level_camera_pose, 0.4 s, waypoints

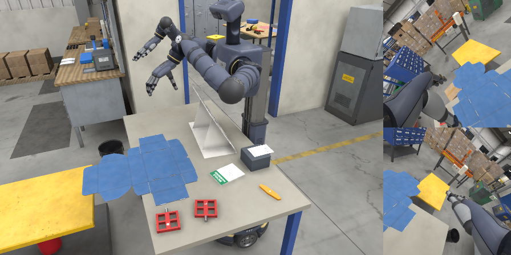R -250 438 1513, 0 100 0, -96 0 -29, 29, tips 59 103 74, 26 141 100, 4 153 102, -17 144 98, -39 119 90. L -148 442 1076, 0 100 0, 96 0 28, 96, tips 15 12 123, 21 -106 124, 4 -106 125, -13 -107 122, -28 -104 102. Base. Camera 1720, -2 51 86, 100 5 0
R438609628500600500404500471029t500500500i500500500m500500500r500500500l500500500 L463611519500600500596500528096t500500500i500500500m500500500r500500500l500500500 B500500500

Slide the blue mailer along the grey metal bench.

R435645611498600495423495436029t497501500i500502498r500500499l499504495
